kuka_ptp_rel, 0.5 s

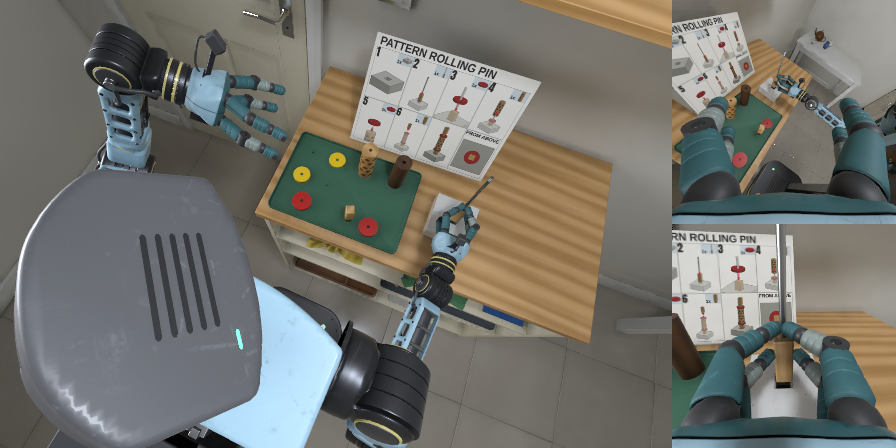R joints -23 11 9 111 -144 3 -114, 513 -331 122, 100 -5 -6, -4 -100 2, 0, tips 19 -10 132, 19 5 130, -19 18 134, -19 -18 134. L joints 36 32 0 139 -90 91 -68, 373 86 429, 30 -84 -44, -80 -47 36, 112, tips 19 66 131, 19 -66 131, -19 -66 131, -19 66 131. Torso joints 816. Base. Camera 98 -128 894, 31 9 -95, 41 -91 4

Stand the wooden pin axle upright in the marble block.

R: PTP_REL {A1 -0.94, A2 5.41, A3 -3.15, A4 -3.32, A5 3.03, A6 -7.96, A7 2.97}
